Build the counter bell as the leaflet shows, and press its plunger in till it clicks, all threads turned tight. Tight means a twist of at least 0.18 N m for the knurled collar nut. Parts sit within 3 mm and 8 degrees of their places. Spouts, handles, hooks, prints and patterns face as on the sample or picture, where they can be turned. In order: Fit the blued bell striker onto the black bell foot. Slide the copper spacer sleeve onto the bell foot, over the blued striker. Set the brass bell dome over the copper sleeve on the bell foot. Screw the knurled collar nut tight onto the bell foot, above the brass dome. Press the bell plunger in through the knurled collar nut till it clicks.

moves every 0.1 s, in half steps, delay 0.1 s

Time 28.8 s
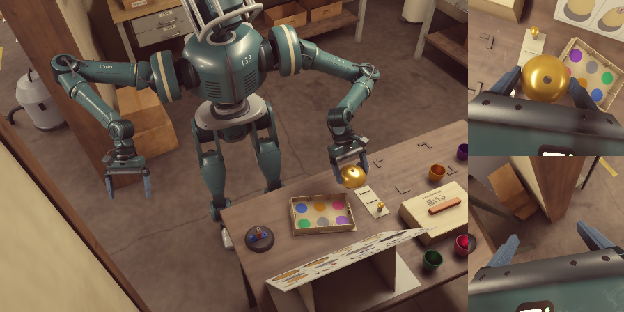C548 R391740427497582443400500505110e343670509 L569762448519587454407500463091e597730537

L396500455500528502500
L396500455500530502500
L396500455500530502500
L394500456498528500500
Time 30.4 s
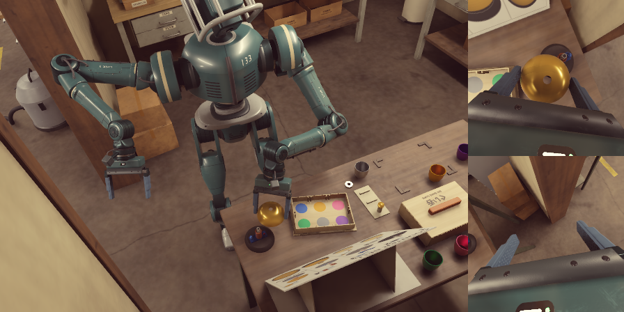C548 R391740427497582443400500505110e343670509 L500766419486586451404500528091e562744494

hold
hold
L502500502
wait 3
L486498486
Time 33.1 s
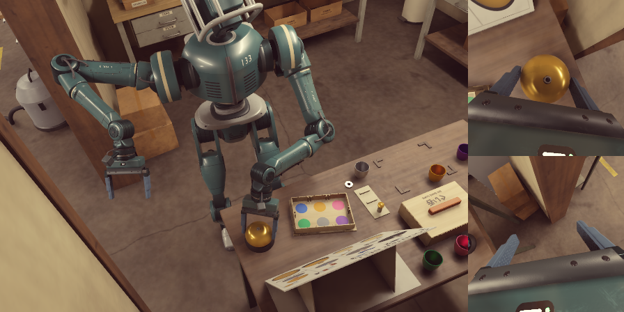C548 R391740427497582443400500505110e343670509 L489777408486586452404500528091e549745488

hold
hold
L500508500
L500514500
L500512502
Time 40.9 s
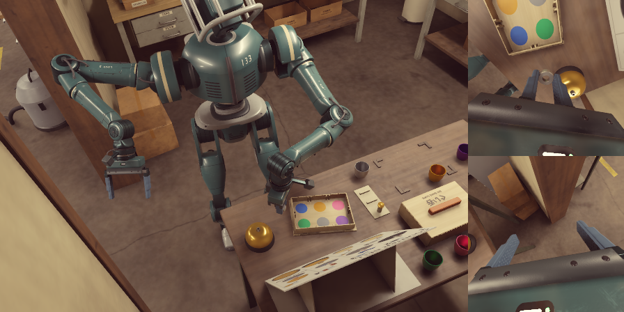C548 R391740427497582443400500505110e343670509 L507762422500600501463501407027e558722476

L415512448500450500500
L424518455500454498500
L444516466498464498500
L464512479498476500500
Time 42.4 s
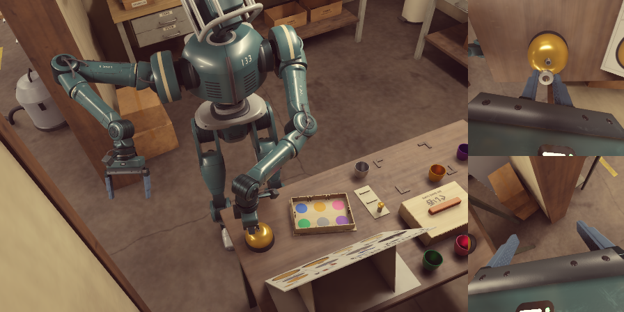C548 R391740427497582443400500505110e343670509 L484766409500600500510500400027e530719469

L529502506
L529506506500498500500
L519510503
L506512501
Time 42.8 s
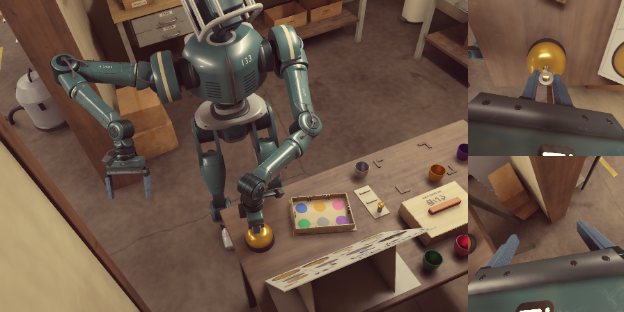C548 R391740427497582443400500505110e343670509 L488767410500600500510500401027e535720469

L502512502
L500512500
L500512500
L500508500
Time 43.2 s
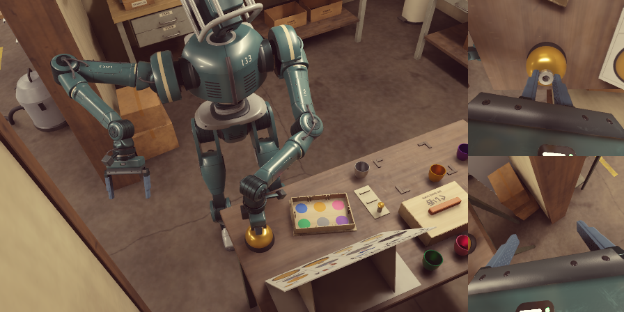C548 R391740427497582443400500505110e343670509 L489769410500600500510500401027e535721470

hold
hold
L500504500500548500500
L500504500500598500500
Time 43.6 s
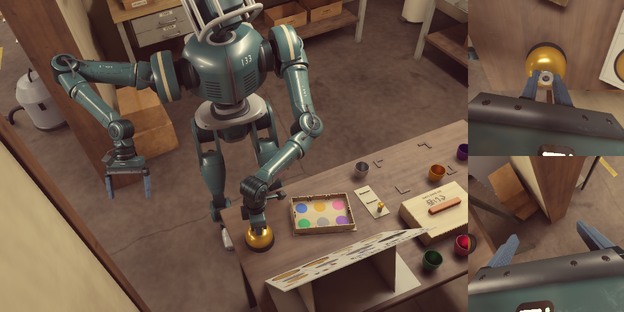C548 R391740427497582443400500505110e343670509 L489770410500600500507500400027e535721470

L500504502500618502500
L500504502500618502500
L500504502500618502500
L500504502498620502500
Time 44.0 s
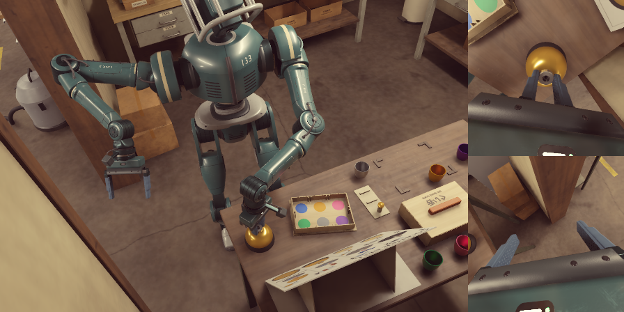C548 R391740427497582443400500505110e343670509 L489770410500600500430500428027e536719469

L500504500498620502500
L500504500500620502500
L500504500500620502500e502498500
L502504500500620502500
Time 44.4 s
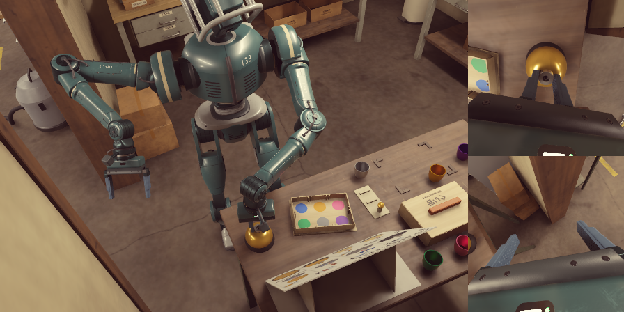C548 R391740427497582443400500505110e343670509 L489770410500600500400500508027e537716468

L502504500500618502500
L502504500500618502500
L502504500500620502500
L502504500500620502500
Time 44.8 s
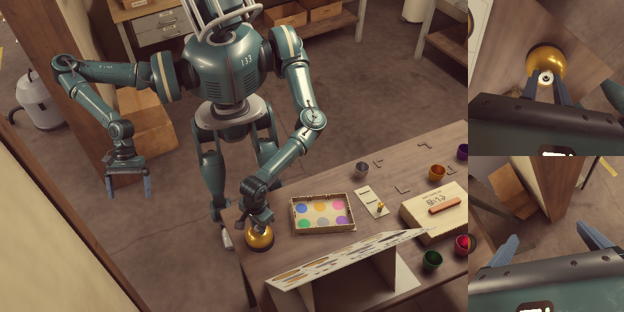C548 R391740427497582443400500505110e343670509 L489770410501600500433500574027e538714468

L502504500500620502500
L502502500500620502500
L502502500500620502500
L500502498500618502500
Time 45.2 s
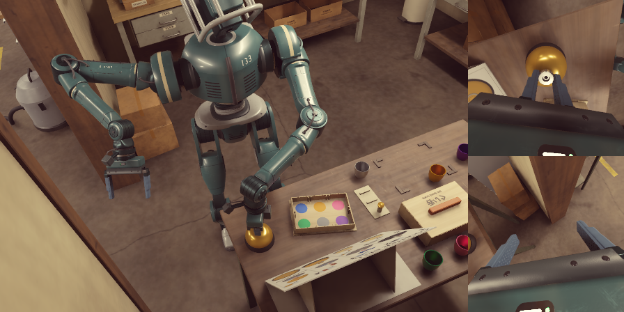C548 R391740427497582443400500505110e343670509 L489770410500600500525500597027e538712468

L500502498500616500500
L500502498498618500500
L500502498498618502500
L500502498498620502500
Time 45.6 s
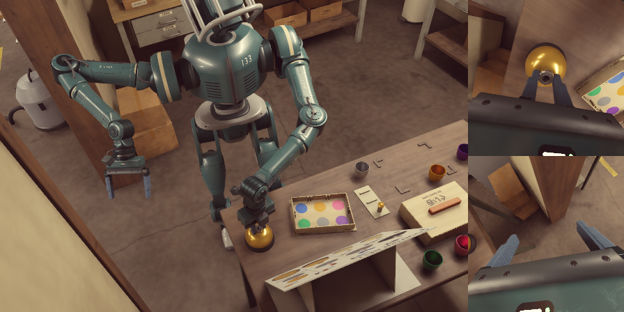C548 R391740427497582443400500505110e343670509 L489770410500600500590500544027e538711467

L500502498498618502500
L500502498498610502500
L500502498500570500500
L500502498500526500500
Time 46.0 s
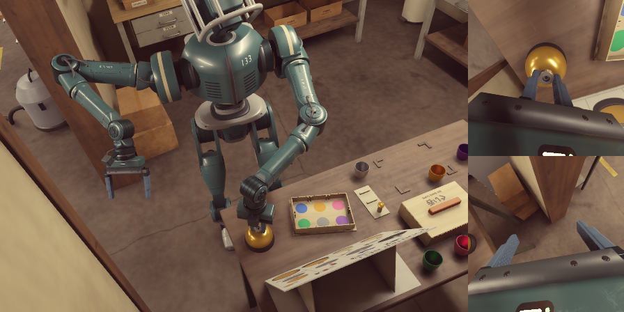C548 R391740427497582443400500505110e343670509 L489770410500600500594500465027e538709467

hold
hold
L500502500500452500510e503510504
L500500500500404500500
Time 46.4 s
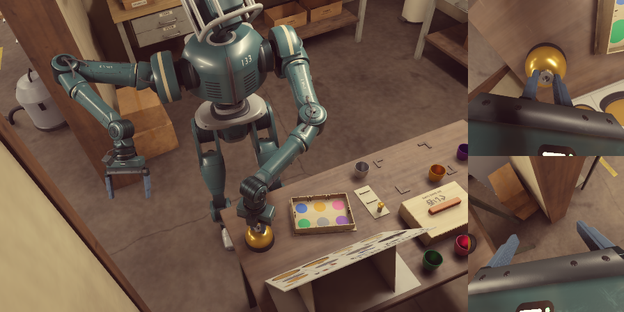C548 R391740427497582443400500505110e343670509 L489770410501600500593500463027e538709467

L500500500500382500500
L500498500500382500500
L500498502500382500500
L500498502502382498500
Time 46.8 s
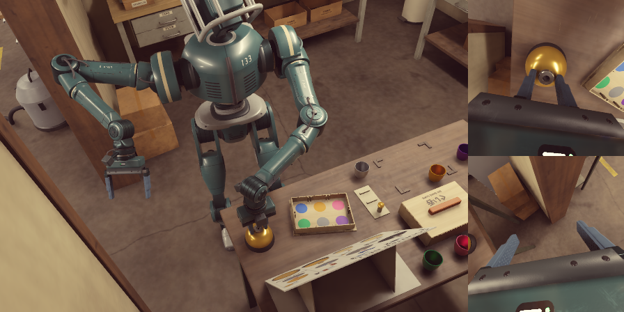C548 R391740427497582443400500505110e343670509 L489770410500600500589500545037e539711467

L500498500502384500500
L498498500500384500500
L500500500500382498500
L500500500500382498500e496514503
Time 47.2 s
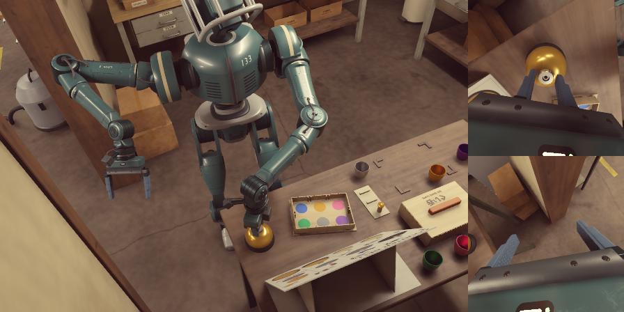C548 R391740427497582443400500505110e343670509 L489770410500600500534500594037e539712467

L500500500500384500500
L500502500502384500500
L500500500502382500500
L498500500500382498500
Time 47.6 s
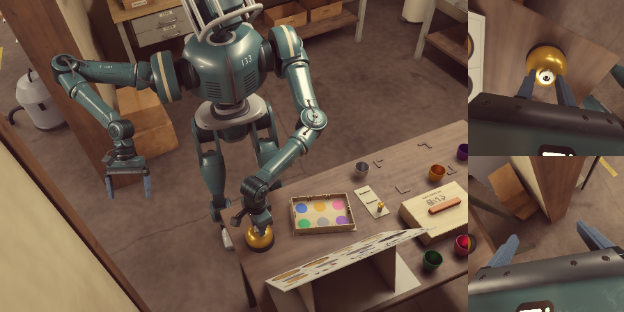C548 R391740427497582443400500505110e343670509 L489770410500600500441500581037e538714468

L500500500500384498500
L500500500500384500500
L500500500500384500500
L502500500502382498500
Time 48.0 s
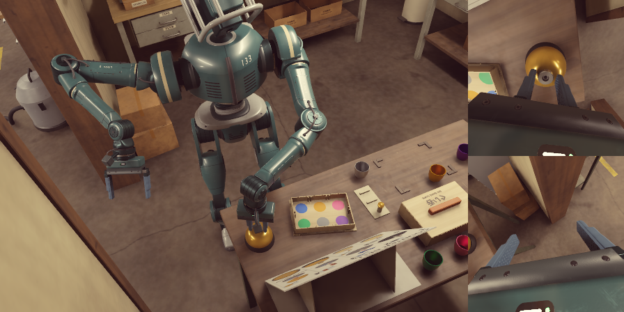C548 R391740427497582443400500505110e343670509 L489770410500600500400500508037e538716468

L500502500502382498500
L500500500500382500500e495518505
L500500500500384500500
L500500500500384500500
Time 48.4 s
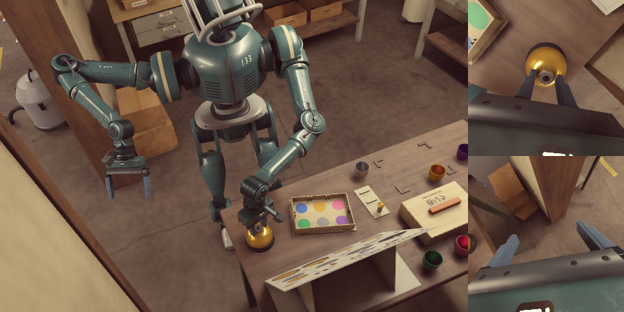C548 R391740427497582443400500505110e343670509 L489770410500600500430500429037e537718469

L500500500502384498500
L500500500502382498500
L498502502502382500500
L500502502500392500480
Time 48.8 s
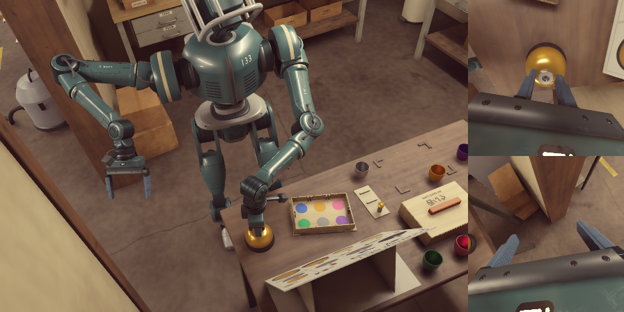C548 R391740427497582443400500505110e343670509 L489770410500600500508500400037e535721470

L500500500500434498500
L500500500500486500500
L500500500500546500500
L500500500500594500500
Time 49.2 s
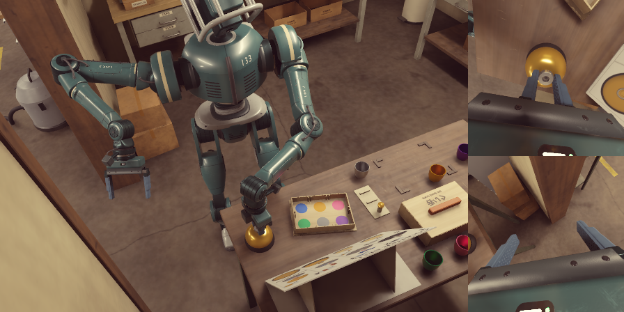C548 R391740427497582443400500505110e343670509 L489770410500600500541500409027e535722470

L500500500500614502500
L498500500500618502500
L498500500500618502500
L498500500500620502500
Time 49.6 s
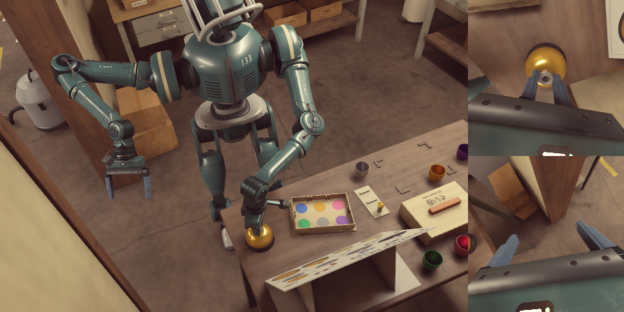C548 R391740427497582443400500505110e343670509 L489770410500600500460500408027e536719469

L498500502498620502500e504498497
L498500502498618502500
L500500502498618502500
L500498502500618502500
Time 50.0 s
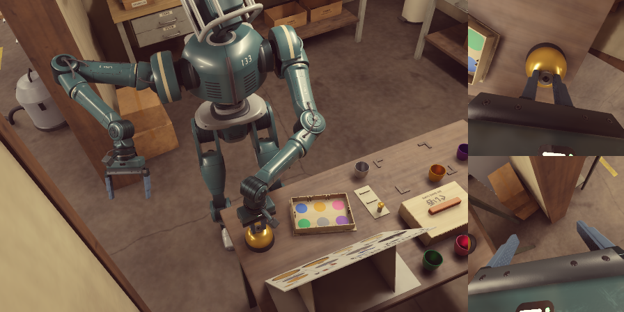C548 R391740427497582443400500505110e343670509 L489770410500600500404500471027e537718469

L500498502500618502500
L500498502500618502500
L500498502500618502500
L500498502500620502500
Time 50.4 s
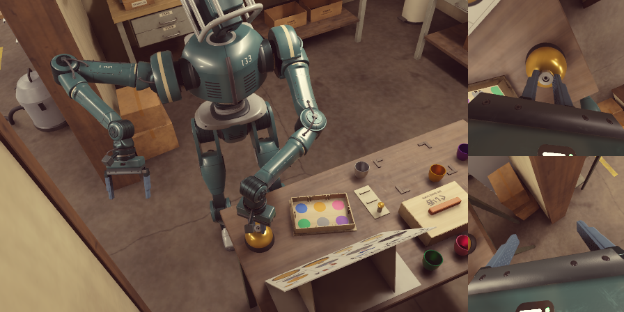C548 R391740427497582443400500505110e343670509 L489770410500600500416500555027e537715468

L502498502500620502500
L502498502500618502500
L502498500500618502500
L502498500500618502500
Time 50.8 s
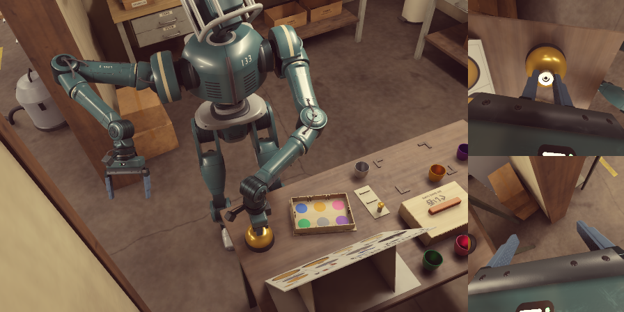C548 R391740427497582443400500505110e343670509 L489770410500600500489500599027e538713468

L502498500500618500500
L502498500498618500500
L502498500498618500500
L502498500500618500500
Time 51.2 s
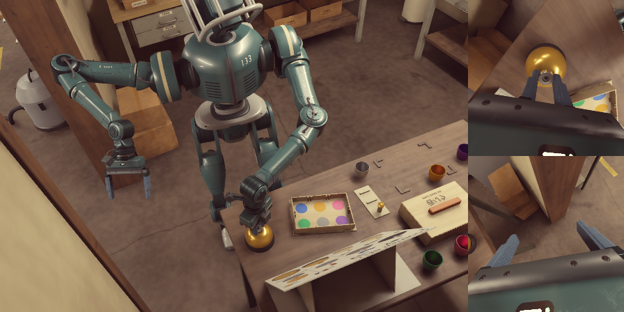C548 R391740427497582443400500505110e343670509 L489770410500600500569500572027e539711467

L502498498498618500500
L502498498498618502500e502500500
L500498498500620502500
L500498498498612502500
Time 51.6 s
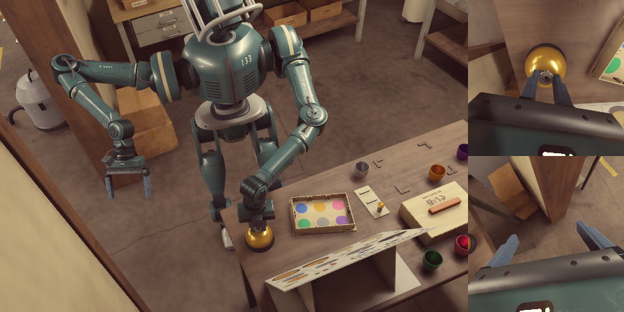C548 R391740427497582443400500505110e343670509 L489770410500600500600500494027e539710467

L500498498498570502500
L500498498498526500500
L500498498500504500500
hold
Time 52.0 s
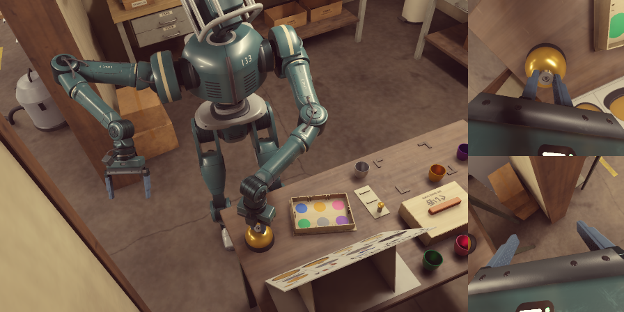C548 R391740427497582443400500505110e343670509 L489770410500600500588500453027e539709467

hold
L500498498500450500510
L500498498500402500500
L500498498500382500500
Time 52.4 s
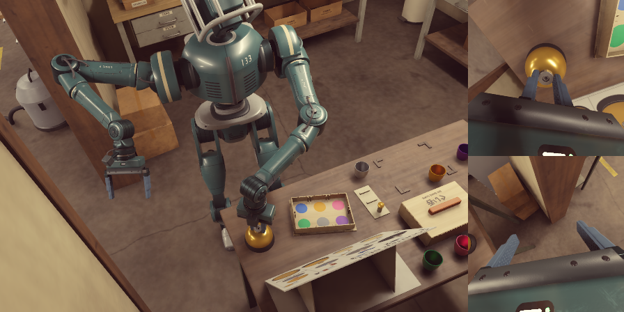C548 R391740427497582443400500505110e343670509 L489770410500600500597500475032e539709467

L500502502500382500500
L500502502500380500500
L500500500502380500500
L498500500502382500500e496512503
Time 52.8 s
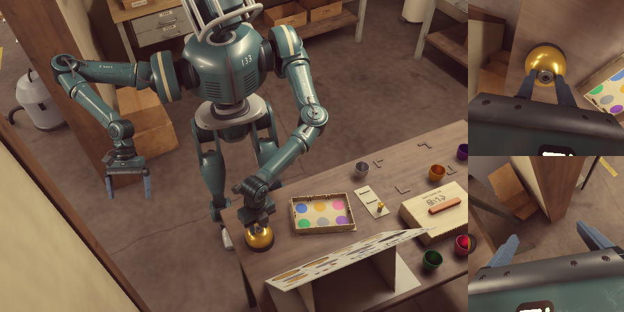C548 R391740427497582443400500505110e343670509 L490770410500600500587500549037e539710467

L498500500502382498500
L500500500500382498500
L500500500500382498500
L500500500500380500500
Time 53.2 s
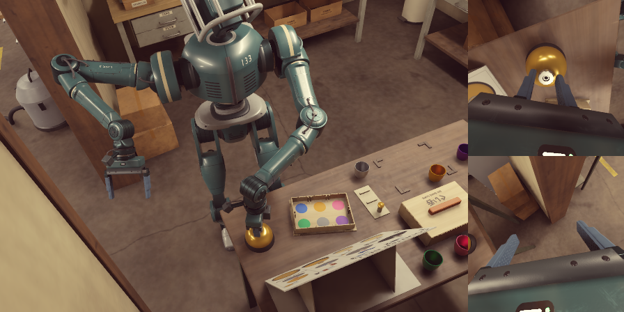C548 R391740427497582443400500505110e343670509 L489770410500600500508500600037e538712468

L500500500500380500500
L502500500502382500500
L500500500502382500500
L500502500500382498500e497516505
